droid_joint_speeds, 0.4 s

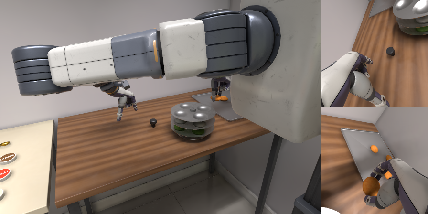R joints 95 29 -117 115 -118 96 -33, 485 -162 126, 0 0 -100, 55 -83 0, 46, tips 15 14 125, 24 75 126, 6 75 125, -10 41 61, -22 40 55. L joints 76 60 -95 91 105 -41 -38, 563 267 103, 0 0 -100, -54 84 0, 71, tips 15 12 123, 15 -104 124, 6 -44 75, -10 -41 66, -21 -40 59. Torso joints 737. Base. Camera -208 463 484, 83 -38 -42, -43 -90 -3

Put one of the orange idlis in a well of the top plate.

[0.01, -0.55, 0.24, -0.32, 0.25, 0.17, -0.01, 0.67, 0.000, 0.000, 0.000, 0.000, 0.000, 0.000, 0.000, 0.000, 0.000, 0.000, 0.000, 0.000, 0.000, 0.000, 0.000, 0.00, 0.00, 0.00, 0.00, 0.00, 0.00, 0.01, 0.26, 0.000, 0.000, 0.000, 0.000, 0.000, 0.000, 0.000, 0.000, 0.000, 0.000, 0.000, 0.000, 0.000, 0.000, 0.000, 0.000, 0.000, 0.000, 0.000]
